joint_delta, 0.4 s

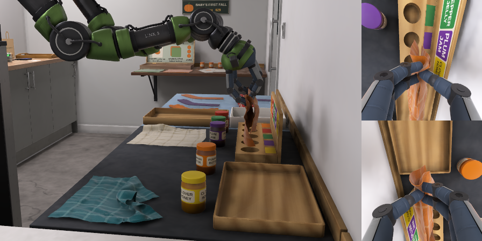R joints -15 33 70 -16 -50 -161, 769 -67 213, 26 0 -97, -97 0 -26, 0, tips 0 -5 142, 12 6 145, -12 6 145. L joints -9 31 74 -10 -51 -168, 768 128 216, 26 0 -97, 97 0 26, 0, tips 0 5 142, 12 -7 145, -12 -7 145. Torso joints 722. Base. Camera 788 -1188 399, -18 96 -21, 98 18 0

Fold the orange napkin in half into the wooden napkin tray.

R505500494506506497500t500512494i500489495m500490496 L497503491493504505500t500489495i500510496m500510496 B510475501
